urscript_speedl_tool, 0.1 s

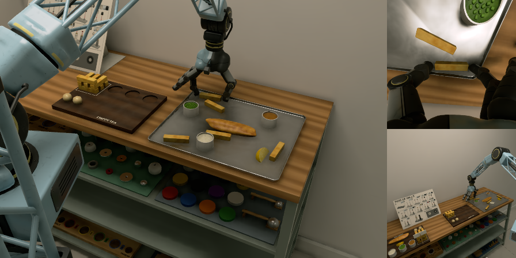R 66 712 1178, -3 100 1, -94 -3 33, 86, tips 0 -56 175, 30 125 157, 0 54 178, -30 125 157. Camera 1600, 0 60 80, 100 -1 0

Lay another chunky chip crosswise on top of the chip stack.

speedl(in_tool([0.000, 0.000, 0.000, 0.00, 0.00, 0.00]), a=5)
rq_move(118)
set_thumb([0.000, 0.041, 0.001])
set_index([0.000, 0.000, 0.000])
set_middle([0.000, -0.036, 0.004])
set_ring([0.000, 0.000, 0.000])
